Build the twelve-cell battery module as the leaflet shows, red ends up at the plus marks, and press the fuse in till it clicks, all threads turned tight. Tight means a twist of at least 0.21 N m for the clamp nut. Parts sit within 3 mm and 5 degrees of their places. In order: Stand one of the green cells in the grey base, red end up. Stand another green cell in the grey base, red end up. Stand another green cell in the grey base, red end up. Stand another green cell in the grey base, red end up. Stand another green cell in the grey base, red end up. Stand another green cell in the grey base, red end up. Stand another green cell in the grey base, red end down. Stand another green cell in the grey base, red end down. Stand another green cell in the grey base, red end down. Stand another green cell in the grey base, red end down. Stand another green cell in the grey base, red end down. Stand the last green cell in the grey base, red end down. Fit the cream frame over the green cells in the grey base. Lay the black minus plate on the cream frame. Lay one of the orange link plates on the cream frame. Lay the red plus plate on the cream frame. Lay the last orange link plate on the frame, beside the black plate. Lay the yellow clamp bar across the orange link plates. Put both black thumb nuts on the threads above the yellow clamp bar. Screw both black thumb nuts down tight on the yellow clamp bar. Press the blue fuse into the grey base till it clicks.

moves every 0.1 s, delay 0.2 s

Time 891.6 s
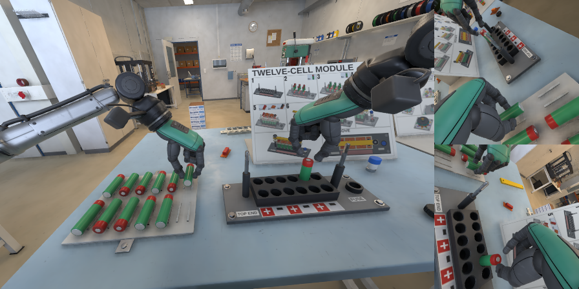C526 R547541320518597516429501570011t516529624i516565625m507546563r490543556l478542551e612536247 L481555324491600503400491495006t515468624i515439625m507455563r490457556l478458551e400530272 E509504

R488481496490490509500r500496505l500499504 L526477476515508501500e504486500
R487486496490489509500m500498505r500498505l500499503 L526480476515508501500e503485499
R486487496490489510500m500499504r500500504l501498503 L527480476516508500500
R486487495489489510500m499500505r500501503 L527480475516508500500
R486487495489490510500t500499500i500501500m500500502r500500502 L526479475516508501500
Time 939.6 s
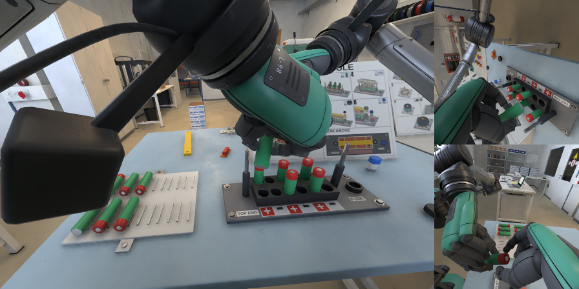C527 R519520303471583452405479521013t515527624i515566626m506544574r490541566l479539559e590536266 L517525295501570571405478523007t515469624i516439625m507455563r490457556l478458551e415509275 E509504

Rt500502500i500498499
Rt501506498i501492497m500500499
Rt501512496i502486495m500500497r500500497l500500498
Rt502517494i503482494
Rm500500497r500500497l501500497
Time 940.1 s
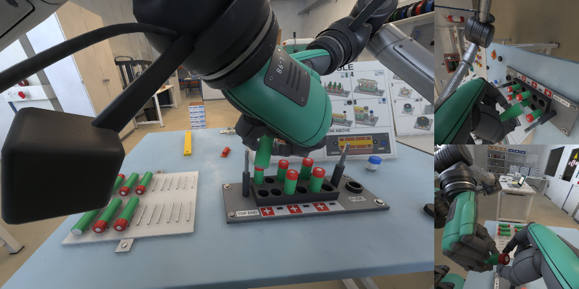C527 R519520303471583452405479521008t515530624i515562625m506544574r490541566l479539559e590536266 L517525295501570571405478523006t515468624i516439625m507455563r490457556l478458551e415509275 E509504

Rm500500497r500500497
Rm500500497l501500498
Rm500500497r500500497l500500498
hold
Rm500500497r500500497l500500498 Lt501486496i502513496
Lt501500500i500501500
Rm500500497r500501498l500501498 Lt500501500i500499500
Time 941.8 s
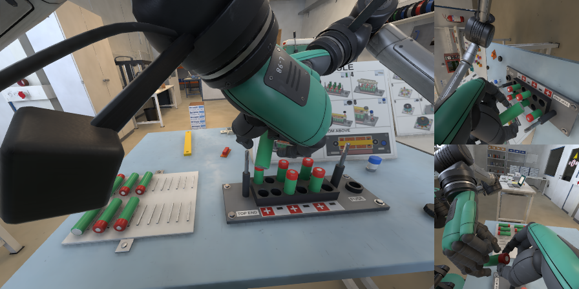C527 R519520303471583452405479522007t515531624i516562625m506545563r490542556l478542551e590536265 L517525295501571571405478523020t515477624i515429625m507457572r490459563l478460556e415509275 E509504

R500501500501514494500 L467504496489494499500t501491499i501507499m499500500r500502501l501501501
R500501500501515493500 L457515504485492499500t500499500i500501500m500500501r500501502l501500502e466520488
R500501501500516492500 L454520508484492499500t501493499i501507499m500500499r500500499l501500500e463523484
R500501501500517491500 L453521509484492499500t500503501i499498501m500500501r500500501l500500501e465523481
R500501500501517491500 L454521509484492499500e467523479
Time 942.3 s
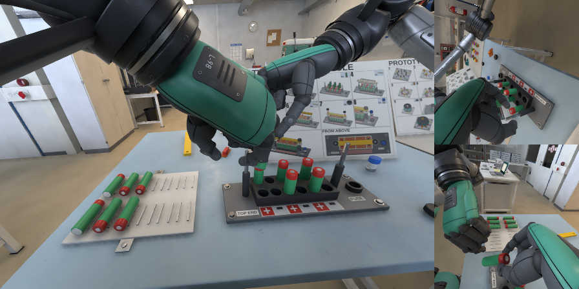C527 R519521303470586459410489542007t515531624i516562625m506545563r490543556l478542551e595535263 L501527292496582557403484517014t515473624i516432625m506457573r490460566l479461559e405513271 E509504

R501500499501516492500 L454521509484492500500t499503501i499498501e470521477
R501501501501516492500 L453522509483492500500e473519475
R500501501501517491500 L453521510484491499500t500499500
R500501500501517491500 L454521510484491499500
R500501500501516492500 L454521509484492500500t500499500i500501500
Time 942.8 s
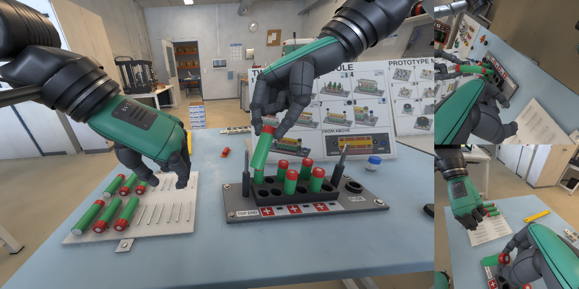C526 R519522305474591469427502568007t515531624i516562625m506545563r490543556l478542551e600530258 L476540296492595529401490506015t515474625i515432626m506457574r490460566l479461559e388525259 E509504

R500501501501516492500 L456521509485492500500
R500501501501516491500e500484496 L464521507488494500500
R500501501501517491500 L477519504492496500500
R500501500501517492500 L489514502496498500500
R500501500501516492500
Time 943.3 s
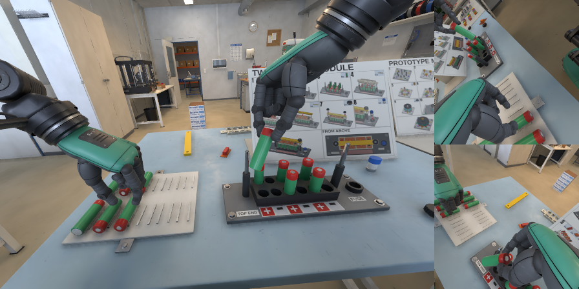C527 R520523305481596478453511587007t515531624i516562625m506545563r490543556l478542551e601523256 L454551299492600502400492495014t515473625i515433626m506457574r490460566l479461559e379533246 E509504

R500501501501516491500
R499501501501516491500 L500499500
R499501501501516492500
R500501501501517492500
R500502501501517491500
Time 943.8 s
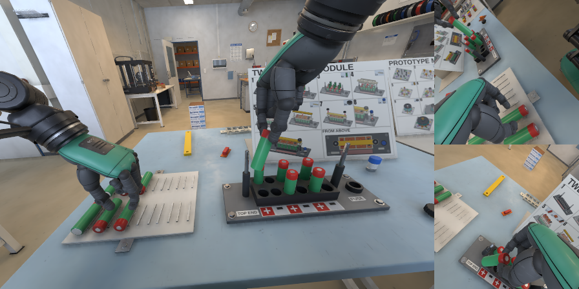C527 R520524306491598484484514598007t515531624i516562625m506545563r490543556l478542551e597515257 L452554300492600500401492494014t515473625i515433626m506457574r490460566l479461559e378534245 E509504

R499502501500516491500e487478498
R499502501500516491500e486472494
R499501501501516492500e484471493 L500500499
R499501502501516492500
R500501502501516491500e479479497
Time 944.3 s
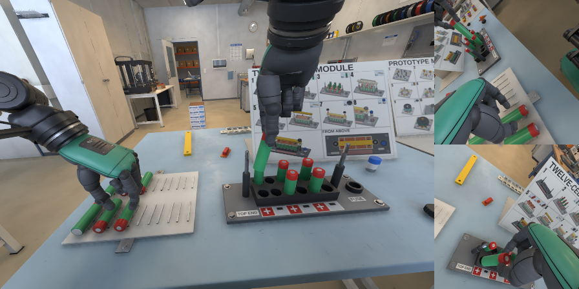C526 R520526307502599487517512598007t515531624i516562625m506545563r490543556l478542551e590505256 L452554300492600500401492494014t515473625i515433626m506457574r490460566l479461559e378534245 E509504

R499503502500517491500e477480497
R499502501501517492500
R499501501501516492500e477488501
R500502501500515491500e475486499
R500501501500514492500
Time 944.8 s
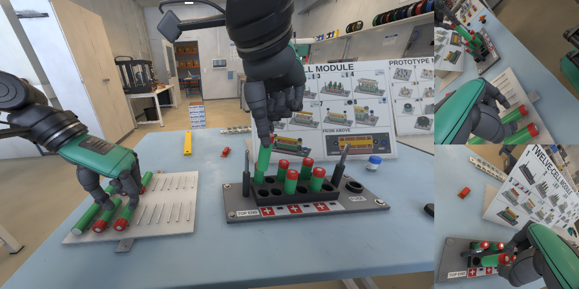C527 R521526308513598486548506587007t515531624i516562625m506545563r490543556l478542551e579494255 L452554299492600500401492494014t515473625i515433626m506457574r490460566l479461559e378534244 E509504

R500501501501511495500e483494500
R500501501501506497500
hold
hold
R500499499500500500500
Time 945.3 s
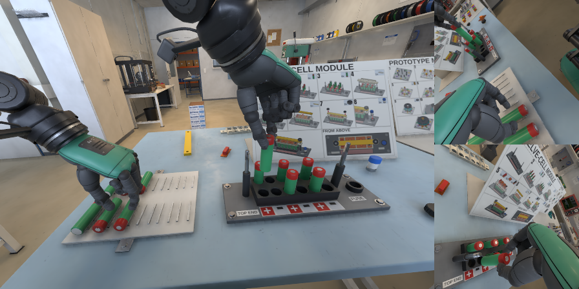C527 R521527309521596484564499577007t515531624i516562625m506545563r490543556l478542551e569490255 L452554299492600500401492494014t515473625i515433626m506457574r490460566l479461559e378534244 E509504

hold
R501504499 L500502500
R501513499501501501500 L501506500
R501522499 L502509500500501501500
R501527499 L501510500
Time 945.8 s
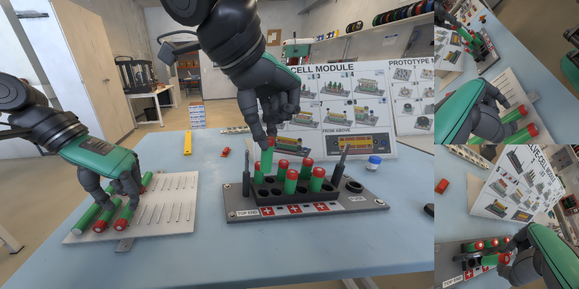C527 R521529309521597484565499576007t515531624i516562625m506545563r490543556l478542551e569490255 L452555300492600500401492494014t515473625i515433626m506457574r490460566l479461559e378534244 E509504

R500526499e504505503 L501510500500500500500
R500520499e501500500 L500509500
R500514499e500498499 L500506499
R500511499e499498499
R500511500e499499499
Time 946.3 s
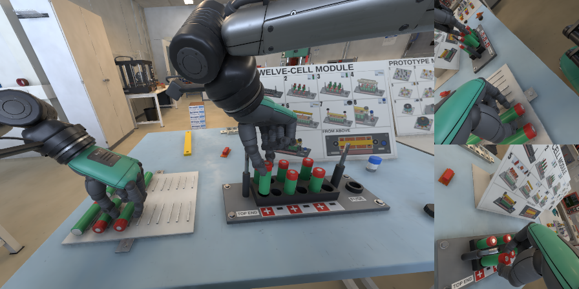C526 R521542308520597485565499576007t515531624i516562625m506545563r490543556l478542551e572493257 L452560300491600500401491494013t515473625i515433626m506457574r490460566l479461559e378535244 E509504

R500511500 L500501500i500500499
R500508500
hold
Li499499500
Rt502512497i502487496 Lt500496500i499500501
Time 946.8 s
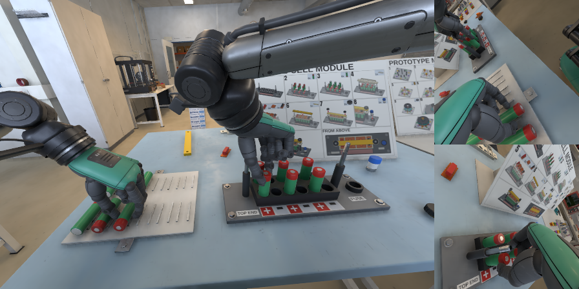C527 R521547308520597485565499576007t515531624i516562625m506545563r490543556l478542551e572493257 L452560300491600500401491494013t515473625i515434625m506457574r490460566l479461559e378535243 E509504

Rt501504499i501495499 Lt500494500i500503501
R500500500t500499500i500501500 Lt500494500
Ri500501500 Lt500500499i501506500
Rt499498500i499502500 Lt500500499i501507499
Rt500498500i500502500 Li500505499
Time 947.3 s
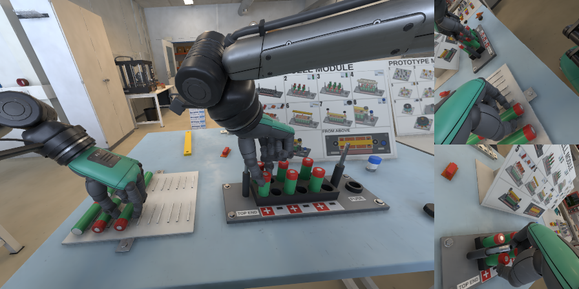C526 R521547308520597485565499576009t515530624i516563626m506545563r490543556l478542551e572493257 L452560300491600501401492494009t515470625i515436626m506457574r490460566l479461559e378535244 E509504

Rt500497500i500502500 Lt501486497i501510497m500500499r500500499l500500499
Rt500499500i500502500m500500502r500499502l500499501 Lt502475493i503519493m500500497r500500497l500500498
Rm500500504r500499504l501498503 Lt503468488i505526488l501500497
Rm500499504l501498506 Lt503470488i505527488m500500497r500500497
Rm500499507r500499506l500499503 Lm500500497r500500497l501499497
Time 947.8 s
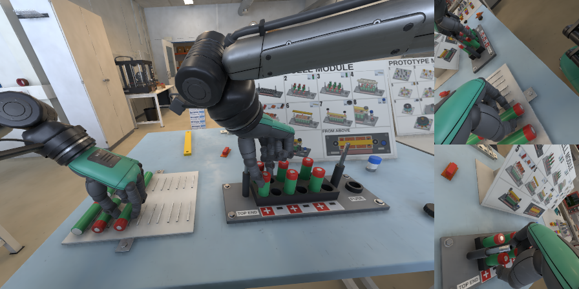C527 R521547308520597485565499576013t515527624i515566626m506544564r490542557l478541551e572493257 L452560300491600500401491494006t515469624i515439626m506456572r490460564l479461558e378535244 E509504

Rt500499500l500500502 Lm500500497r500500497
Rm500500505r500500503l500500502 Lm500500497r500500497l500500498
Rr500500502 Lm500500497r500500497l500500498
Rm500500502r500500502
R500498499m500500502l500500502 Lm500500497r500499498l500499498
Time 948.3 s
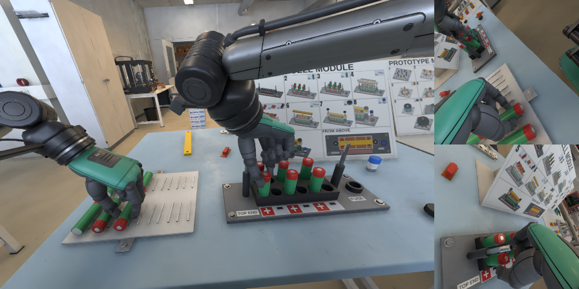C527 R521547308520597485565499576013t515527624i515567626m506543572r490541563l478540557e572493257 L452560300491600501401491494006t515468624i516439626m506456568r490460560l479460554e378535243 E509504

R500488500r500500502
R500476500500499501500 Lm500500497r500499498
R500469500500495503500l501500501
R500468500499491504500l501499501 Lm500499498r499499499l500499499
R501478500499487506500e515495490
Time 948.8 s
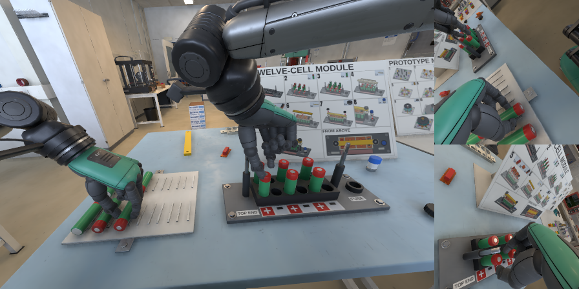C527 R521540308519597485564500577013t515527624i515567626m506543574r490541566l478540559e572492256 L452560300491600500401491494006t515468624i516439626m507456564r491459557l479459552e378535243 E509504

R502488500500484508500i500500499
R502492500500483509500 Lr500498499
R501493500499484508500
R501493500499484508500
R501493500499484509500
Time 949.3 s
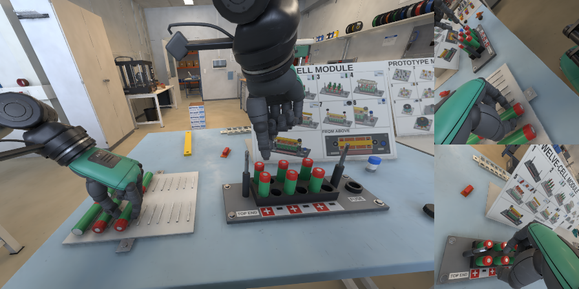C526 R521531309510599487540508591013t515527624i515566625m506543574r490541566l479539560e581492252 L452561300491600501401491494006t515468624i516439626m507455562r490458556l478458551e378535244 E509504

R502494501499483509500
R502493501500483508500 L501499500
R502493500500484508500 L502489499
R501493500499484508500t500499500i499501500e516510495 L507478499502501500500
R502493500499483509500e514510496 L520473497507504501500
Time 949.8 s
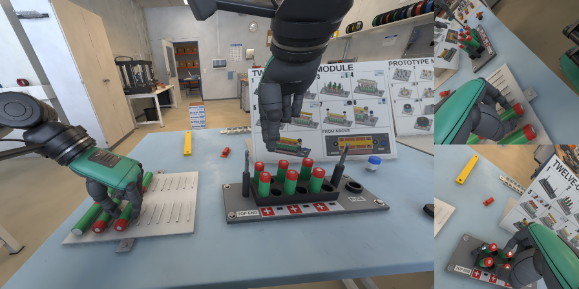C526 R522528309499599487509513599013t515527624i515567625m506543574r490541566l479539560e592497250 L453560300491600500401491494006t515468624i516439626m507455562r490457556l478458551e378535244 E509504

R502493500499483509500i500501500 L532472495511506501500
R502494501499484509500 L541475494514507501500e512488521
R501494501499484508500 L546478494516508501500e516484523
R501493501499484508500 L547479493516508501500
R501493500499484509500 L547478493516508500500
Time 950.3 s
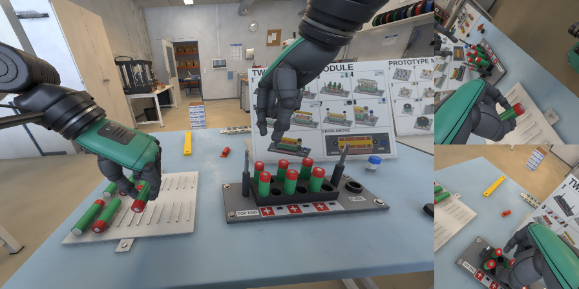C527 R522524309488598483476514596015t515526624i515567625m506543574r490541566l479539560e599504248 L468546298490598519401490502006t515468624i516439626m507455562r490457556l478458551e382530252 E509504

R502494501499484509500 L547480493516508500500t505472488i505528487
R502494501499483508500 L547480494516508500500
R501494501499483508500 L546480494516509500500e530480522
R500494501499484509500 L546480494516509501500e532476518
R500493500499484509500 L544480493516508501500
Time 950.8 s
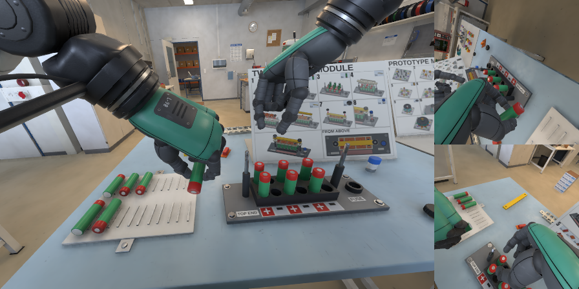C526 R522521310480595475445510583015t515526624i515567625m506543574r490541566l479539560e602511250 L494535297494588548402486513006t516468624i515439625m507455562r490457556l478458551e396522267 E509504

R501494501499483508500 L542482494515507500500
R501493501499483508500 L533485496512506500500
R500494501499484508500e493505508 L523490497508505500500t502472489
R500494501499484508500 L511494498505503499500
R500493501499483508500t500499500i499501500 L503498499502501499500
